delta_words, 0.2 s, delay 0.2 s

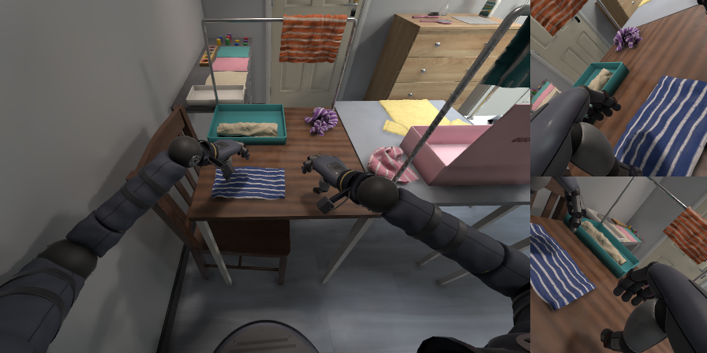R 138 462 402, -17 91 38, -37 -41 83, 48, tips 15 16 124, 21 79 125, 4 78 125, -13 79 121, -27 81 109. L -91 477 472, 11 97 20, -53 23 -82, 82, tips 14 2 124, 21 -95 126, 4 -95 125, -13 -96 122, -27 -93 108. Base. Head -4 48. Camera 1346, 0 74 67, 100 0 0

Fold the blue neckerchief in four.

R right 24 up 8 away 12 tipnear 2 ccw 4 tipright 1 open 1t500500500i500500500m500499500r500500500l500500500 L right 17 down 2 away 17 tipnear 5 cw 13 tipleft 3 open 6t501503500i500497500m500497500r500497500l499495498 B500500500
